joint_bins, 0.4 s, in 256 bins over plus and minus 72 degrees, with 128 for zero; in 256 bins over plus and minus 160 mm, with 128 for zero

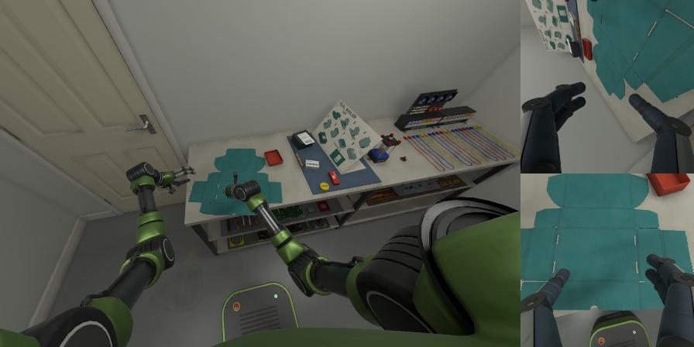R joints -24 8 94 19 -58 104, 615 -6 127, 56 -13 -82, -14 -99 7, 109, tips 0 -64 146, 12 63 147, -12 63 147. L joints 15 30 69 18 -84 -85, 718 232 179, 41 -76 -50, -1 54 -84, 61, tips 0 40 145, 12 -38 146, -12 -38 146. Torso joints 702. Base. Head -12 52. Camera 108 -14 901, 60 -13 -79, -21 -98 0

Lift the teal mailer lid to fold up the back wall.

128 128 128 128 128 128 222 128 128 128 128 128 128 128 128 128 128 128 128 128 128 128 125 128 128 128 128 128 128 128 128 128 99 128 128 128 128 128
